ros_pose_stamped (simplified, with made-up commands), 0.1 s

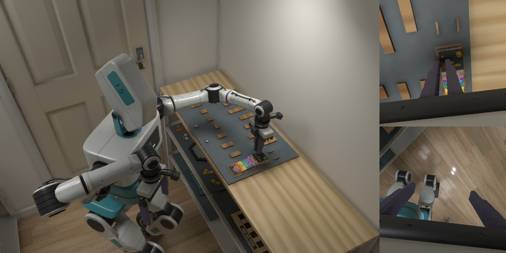R 297 -224 249, 0 0 -100, 0 -100 0, 128. L 534 346 71, 0 0 -100, 74 -67 0, 14. Base. Camera 726 -838 1308, -31 67 -68, 92 39 -3
right_pose: {position: {x: 0.2973, y: -0.2244, z: 0.2492}, orientation: {x: 1.000, y: 0.000, z: 0.000, w: 0.000}}
right_gripper: {position: 0.1280}
left_pose: {position: {x: 0.5337, y: 0.3463, z: 0.0708}, orientation: {x: -0.915, y: -0.403, z: 0.000, w: 0.001}}
left_gripper: {position: 0.0135}
base: {forward: 0.0000, left: 0.0000, turn_left: 0.000}

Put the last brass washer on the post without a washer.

right_pose: {position: {x: 0.2974, y: -0.2244, z: 0.2491}, orientation: {x: 1.000, y: 0.000, z: 0.000, w: 0.000}}
left_pose: {position: {x: 0.5349, y: 0.3471, z: 0.0707}, orientation: {x: -0.915, y: -0.403, z: -0.001, w: 0.000}}
left_gripper: {position: 0.0101}
